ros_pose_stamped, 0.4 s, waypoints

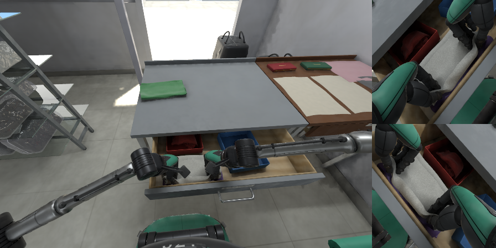R 318 -126 735, -33 4 -94, 88 38 -29, 3, tips 15 33 125, 21 50 126, 3 52 125, -12 47 121, -28 49 109. L 317 20 732, -32 -6 -95, -89 37 27, 2, tips 16 -32 126, 21 -50 125, 5 -50 125, -12 -47 122, -27 -49 109. Base. Head -5 42. Camera 146 -7 1268, 63 -6 -77, -9 -100 1
right_pose: {position: {x: 0.3175, y: -0.1260, z: 0.7350}, orientation: {x: -0.553, y: -0.816, z: 0.077, w: 0.151}}
right_gripper: {position: 0.0027}
right_thumb: {thumb_x: 0.0149, thumb_y: 0.0335, thumb_z: 0.1254}
right_index: {index_x: 0.0206, index_y: 0.0501, index_z: 0.1255}
right_middle: {middle_x: 0.0034, middle_y: 0.0523, middle_z: 0.1246}
right_ring: {ring_x: -0.0122, ring_y: 0.0473, ring_z: 0.1213}
right_little: {little_x: -0.0278, little_y: 0.0491, little_z: 0.1094}
left_pose: {position: {x: 0.3169, y: 0.0200, z: 0.7318}, orientation: {x: 0.559, y: -0.813, z: -0.065, w: 0.149}}
left_gripper: {position: 0.0025}
left_thumb: {thumb_x: 0.0162, thumb_y: -0.0325, thumb_z: 0.1257}
left_index: {index_x: 0.0213, index_y: -0.0496, index_z: 0.1254}
left_middle: {middle_x: 0.0046, middle_y: -0.0503, middle_z: 0.1255}
left_ring: {ring_x: -0.0122, ring_y: -0.0471, ring_z: 0.1220}
left_little: {little_x: -0.0273, little_y: -0.0486, little_z: 0.1094}
base: {forward: 0.0000, left: 0.0000, turn_left: 0.000}
head: {pan: -0.087, tilt: 0.734}

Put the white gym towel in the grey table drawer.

right_pose: {position: {x: 0.3160, y: -0.1259, z: 0.7326}, orientation: {x: -0.552, y: -0.815, z: 0.079, w: 0.154}}
right_gripper: {position: 0.0000}
right_thumb: {thumb_x: 0.0182, thumb_y: 0.0666, thumb_z: 0.1113}
right_index: {index_x: 0.0193, index_y: 0.0326, index_z: 0.1181}
right_middle: {middle_x: 0.0047, middle_y: 0.0462, middle_z: 0.1215}
right_ring: {ring_x: -0.0121, ring_y: 0.0479, ring_z: 0.1219}
right_little: {little_x: -0.0278, little_y: 0.0495, little_z: 0.1093}
left_pose: {position: {x: 0.3149, y: 0.0200, z: 0.7290}, orientation: {x: 0.559, y: -0.812, z: -0.068, w: 0.154}}
left_gripper: {position: 0.0000}
left_thumb: {thumb_x: 0.0189, thumb_y: -0.0671, thumb_z: 0.1114}
left_index: {index_x: 0.0188, index_y: -0.0326, index_z: 0.1177}
left_middle: {middle_x: 0.0044, middle_y: -0.0421, middle_z: 0.1207}
left_ring: {ring_x: -0.0128, ring_y: -0.0474, ring_z: 0.1213}
left_little: {little_x: -0.0274, little_y: -0.0485, little_z: 0.1094}
base: {forward: 0.0000, left: 0.0001, turn_left: 0.000}
head: {pan: -0.088, tilt: 0.736}
